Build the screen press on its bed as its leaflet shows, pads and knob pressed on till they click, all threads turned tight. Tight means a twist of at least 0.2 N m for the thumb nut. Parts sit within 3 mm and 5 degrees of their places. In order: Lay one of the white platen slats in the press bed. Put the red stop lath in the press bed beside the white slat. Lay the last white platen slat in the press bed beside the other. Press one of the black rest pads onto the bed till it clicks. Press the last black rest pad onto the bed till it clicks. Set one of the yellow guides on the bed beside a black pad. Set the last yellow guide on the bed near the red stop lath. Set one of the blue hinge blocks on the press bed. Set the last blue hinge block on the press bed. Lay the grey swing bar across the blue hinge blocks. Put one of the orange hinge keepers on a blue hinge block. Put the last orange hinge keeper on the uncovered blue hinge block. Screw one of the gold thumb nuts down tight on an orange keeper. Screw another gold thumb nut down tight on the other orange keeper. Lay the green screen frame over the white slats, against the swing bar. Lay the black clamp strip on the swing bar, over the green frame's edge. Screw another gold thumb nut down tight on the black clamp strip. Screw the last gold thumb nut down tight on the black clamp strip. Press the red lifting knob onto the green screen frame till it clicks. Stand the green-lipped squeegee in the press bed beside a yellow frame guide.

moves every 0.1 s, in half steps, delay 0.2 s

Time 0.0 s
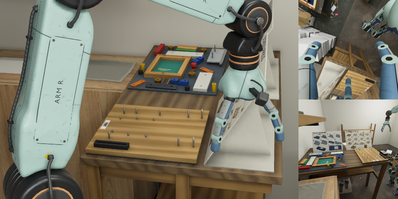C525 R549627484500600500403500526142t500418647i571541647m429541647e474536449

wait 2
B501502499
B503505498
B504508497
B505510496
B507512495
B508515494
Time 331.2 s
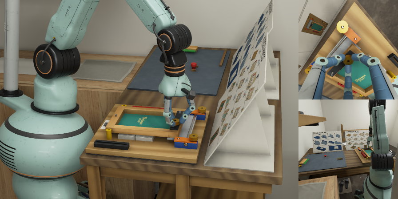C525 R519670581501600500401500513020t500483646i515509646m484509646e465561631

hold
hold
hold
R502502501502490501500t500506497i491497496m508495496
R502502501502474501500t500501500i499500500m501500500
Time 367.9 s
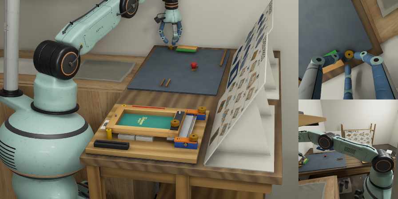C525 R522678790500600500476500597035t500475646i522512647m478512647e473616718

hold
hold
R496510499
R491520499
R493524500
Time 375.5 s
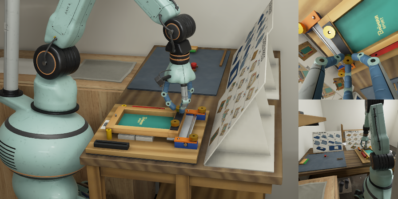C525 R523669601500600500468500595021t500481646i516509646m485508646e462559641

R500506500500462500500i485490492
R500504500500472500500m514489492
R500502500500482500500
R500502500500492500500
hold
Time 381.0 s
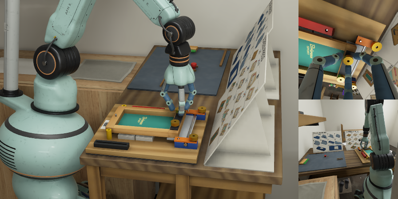C525 R523670601500600501595500469032t500476647i521512647m479512647e462559641

R500500500500386500500
R500500500500384500500
R500500500500384500500
R500500500500384500500
R500500500500386500500
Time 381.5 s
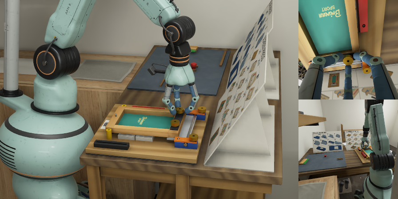C525 R523670601500600500571500571032t500476647i521512647m479512647e462559641

R500500500500386500500
R500500500500384500500
R500500500500382500500
R500500500500390500500
R500500500500434500500
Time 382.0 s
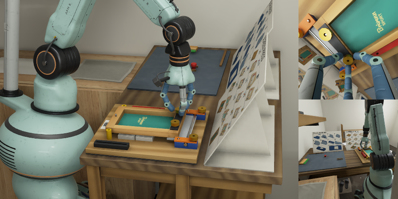C525 R523670601500600500460500591032t500476647i521512647m479512647e462559641

R500500500500478500500
hold
hold
R500500500498500499500t500506500i495498500m505497500
hold
R500500500500500500500t500506500i495497500
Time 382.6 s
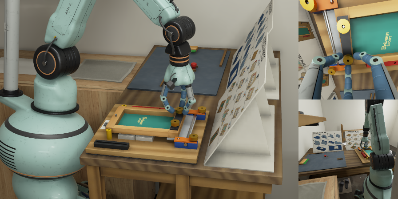C525 R523670601500600500435500576032t500476647i521512647m479512647e462559641

Rt500501500i495497500m505497500
Rt500500499i500500499m502499499
Rt500507497i493496496m507496497
Rt500513495i487492493m512493493
hold
R499498502500508500500t500511496
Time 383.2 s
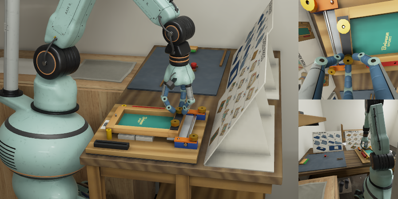C525 R523671601500600500434500576021t500481647i516510647m484509647e462559641

R499498502500550500500
R500500500500594500500
R500500500500612500500t500511495m511492494
R500500500500618500500t500512494i485492492m513491492
R500500500500620500500t500513493i483491491m514490491
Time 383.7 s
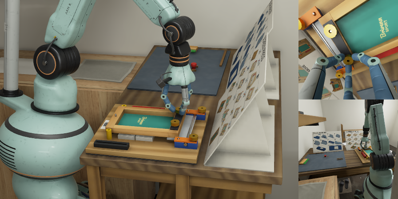C525 R523671601500600500476500597021t500482647i517509647m485510646e462559641

R500500500501618498500m515489491
R500498500501618498500t500513494
R500498500500618500500
R500500500500618500500
R500498500500618500500
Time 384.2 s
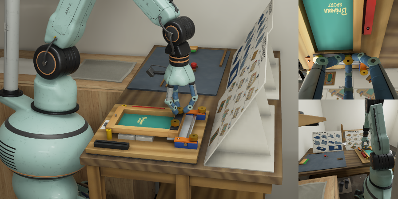C525 R523671601500600500577500564020t500482646i516510647m485510646e462559641

R500498500501618498500
R500500500501618498500
R499498502500618500500
R500498500500620500500
R500500500500616500500
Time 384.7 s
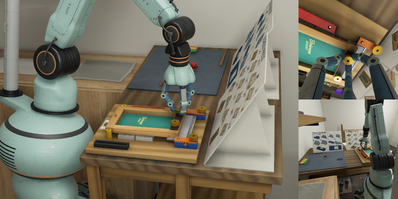C525 R523671601500600500591500459020t500482647i516510647m485510646e462559641

R500500500500618500500
R500498500500618500500
R500498500500618500500
R500500500498618499500
R500500500498618499500
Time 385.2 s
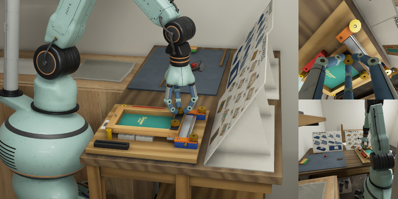C525 R523671601500600500492500400020t500482647i516509646m485509646e463559640

R499498502501618498500
R500498500501618498500m514488491
R500500500500618500500
R500500500500618500500
R500498500500620500500
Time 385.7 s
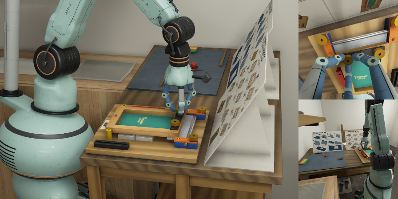C525 R523671601500600500412501453020t500482647i516509646m485509646e462559641

R500498500500610500500
R500498500500568500500
R500498500500524500500
Rt500512495i486492493m512490493
Rt500510496i488493494m510492494
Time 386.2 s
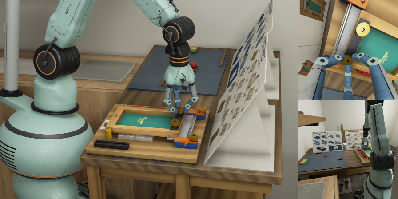C525 R523671601500600500407500537020t500482647i516509646m485509646e462559641

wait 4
R500498500
hold
hold
R500498500500492500500t500505498i494497497m505496497
R500498500500476500500t500499500i499500500m501500500
R500498500500438500500t500498500i502501500m498501500
R500498500499402502500t500496500i504501500m497502500
R500498500499388502500t500495500i505502500m496503500
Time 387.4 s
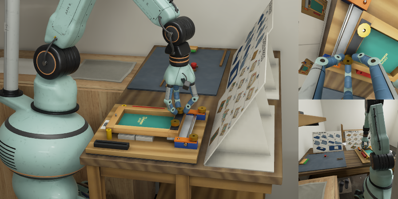C525 R523671601500600500403500522023t500480647i516511647m483509647e462559641

R499500502500386500500i504501500m496503500
R499500502500384500500t500498500i502501500m498502500
R500500500500384500500
R500500500500384500500
R500500500500384500500
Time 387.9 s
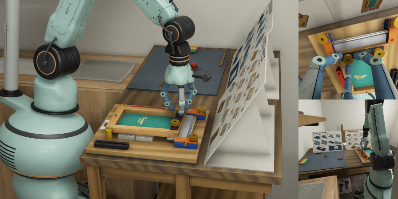C525 R523670601500600500433500426033t500475647i521512647m478512647e462559641

R500500500500384500500
R501500498499382502500
R501500498499384502500
R500500500502384501500
R499500502502384501500
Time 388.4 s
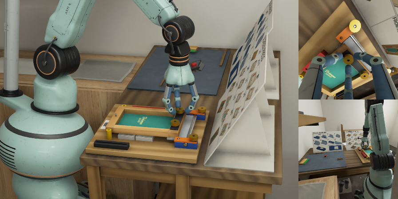C525 R523670601500600500525500403034t500475647i521512647m479513647e462559641

R500500500500384500500
R500500500500386500500
R500500500499384502500
R500502500499382502500
R500502500500384500500
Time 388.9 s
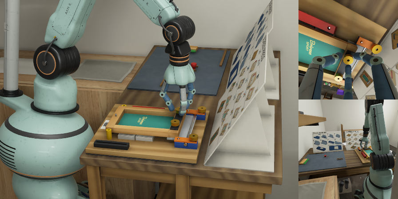C525 R523670601500600500597500478034t500475647i521512647m479513647e462559641

R500500500500384500500
R500498500500384500500
R500500500500384500500
R500500500500386500500
R500500500500384500500
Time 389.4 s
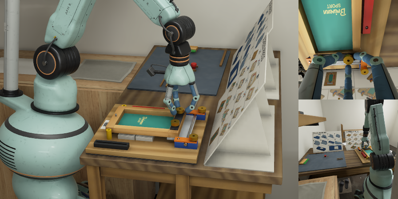C525 R523670601500600500555500584034t500475647i521512647m479513647e462559641

R500500500500382500500
R500500500499384502500
R500500500499394502500
R500500500500432500500
hold
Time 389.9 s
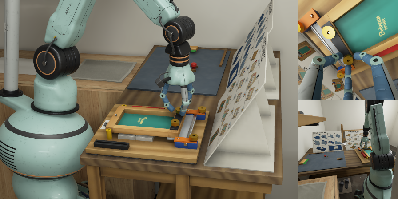C525 R523670601500600500452500587034t500475647i521512647m479513647e462559641

R500500500500496500500
hold
hold
hold
hold
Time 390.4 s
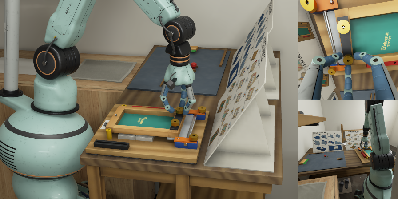C525 R523670601500600500435500576034t500475647i521512647m479513647e462559641

hold
R500502500
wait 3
Rt500507500i495497500m505497500
hold
Rt500507500m505497500
Rt500501499i495497500m505497500
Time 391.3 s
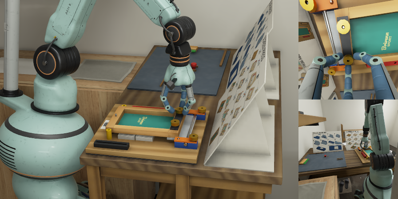C525 R523671601500600500435500576026t500480647i518511647m482511647e463559641

Rt500503498i498499499m502499499
Rt500508496i493496496m507496496
Rt500513495i487493493m513492493
Rt500516493i483490490m517490490
R499500502500526500500
R499500502500574500500
R500498500500606500500t500514494i484492491
R500498500500616500500t500513494i485494492m514490492
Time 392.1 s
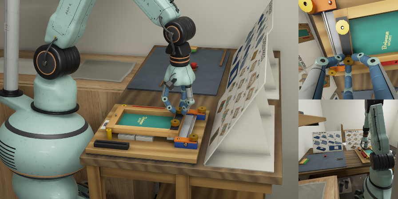C525 R523671601500600500448500585020t500482647i516508646m485510646e463559641

R500498500498618499500t500514494i483493491m515489491
R500498500498618499500
R500498500501618498500
R500500500501618498500
R500500500500618500500
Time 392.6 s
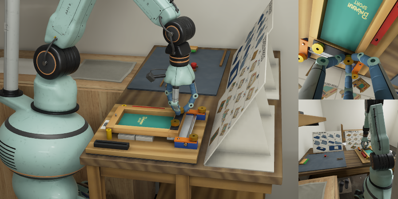C525 R523671601500600500542501591020t500483647i516508646m485510646e462559641

R500498500500618500500
R500498500500618500500
R501500498501620498500
R501500498501618498500
R500498500500618500500i482493491m514488491
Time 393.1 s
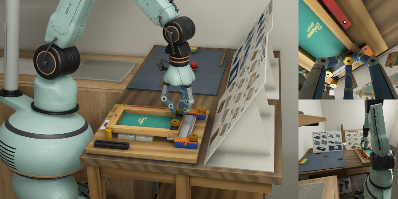C525 R523671601500600500600500492020t500483647i516508646m485510646e462559641

R500498500500618500500
R500500500500618500500
R498500499500618500500
R498498499500618500500
R498498499498618499500
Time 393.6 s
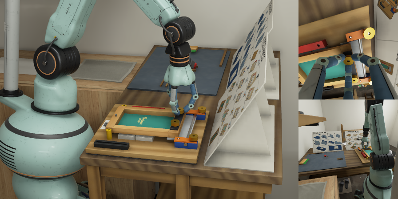C525 R523671601500600500536500407020t500483647i516509646m484510646e463559640

R498500499498620499500
R500500500500620500500
R498498499500618500500
R497498500500618500500
R499500502500618500500
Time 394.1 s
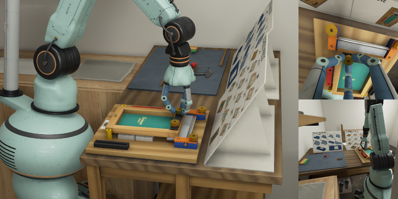C525 R523671601500600500432500426020t500483647i515509646m484510646e463559640

R499500502500616500500
R499498502500618500500
R499498502500590500500i483494491m515488491
R499500502500544500500
hold
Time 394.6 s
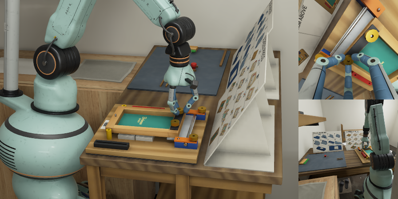C525 R523671601500600500403500526020t500483647i515509646m484509646e463559640

hold
R499498502500488500500t500510496i487495494m512491494
R499498502500472500500t500503498i495498498m504497498
R500500500500438500500t500499500i501500500m499501500
R500500500500402500500t500497500i503501500m498502500
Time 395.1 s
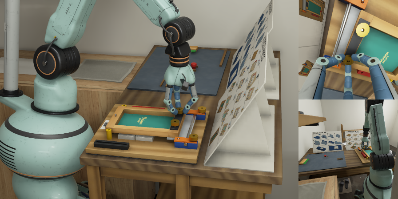C525 R523671601500600500405500531021t500482647i515510646m483509647e462559641

R500500500499388502500t500496500i505502500m497503500
R500500500499384502500t500495500i506502500m496504500
R500500500500384500500t500497499i503501500
R500500500500384500500m499501500
R500500500500384500500
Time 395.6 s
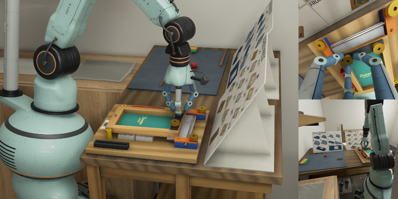C525 R523671601500600500413500451030t500477647i519512646m480512647e463559641

R500500500500384500500m501499500
R500500500500384500500
R500500500500384500500
R500500500500384500500
R500500500500384500500
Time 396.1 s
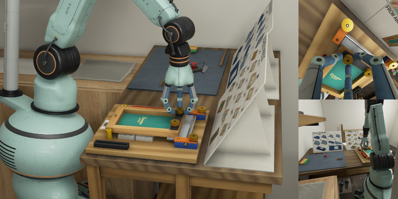C525 R523671601500600500515500401033t500476646i521512646m479512647e462559641

R500498500499384502500
R500498500499384502500
R500500500500386500500
R500502500502384501500
R500500500499384502500
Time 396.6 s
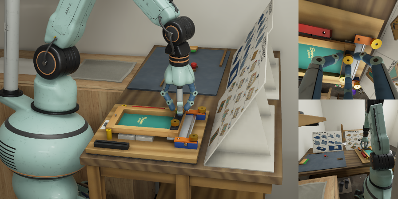C525 R523671601500600500591500459032t500476646i521512646m479512647e462559641

R500500500499386502500
R500500500500384500500
R500500500500384500500
R500500500500384500500
R500500500500384500500
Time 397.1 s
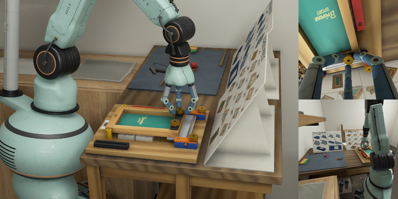C525 R523671601500600500571500570032t500476646i521512646m479512647e462559641

R500500500500384500500
R500500500499382502500
R500500500499386502500
R500500500500392500500
R500500500500434500500
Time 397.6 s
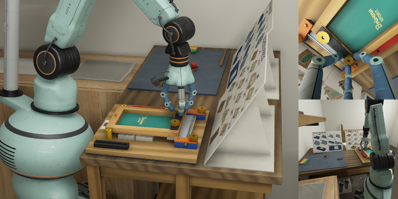C525 R523671601500600500469500595032t500476646i521512646m479512647e463559641

R500500500500476500500
hold
hold
Rt500504500i496498500m505497500
hold
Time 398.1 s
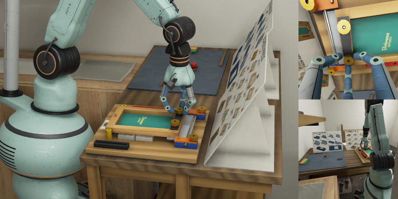C525 R523671601500600500434500575032t500476646i521512646m479512647e463559641

Rt500504500i496498500
Rt500504500i496498500m505497499
Rt500504500i496498500m501500499
Rt500501500i498498499m504498499
Rt500506497i492495495m510494495
Rt500508495i488493493m514492493
R500500500500508500500t500508496i489494494
R500500500500548500500m512493494
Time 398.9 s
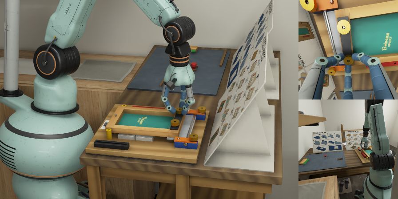C525 R523671601500600500434500575022t500481647i516509647m483510647e463559641

R500500500500594500500
R500500500500614500500t500508497i488495495m512492494
R500500500500616500500t500509496i486495493m514491492
R500500500500618500500t500511495i484494492m515490491
R500500500500618500500m516490491
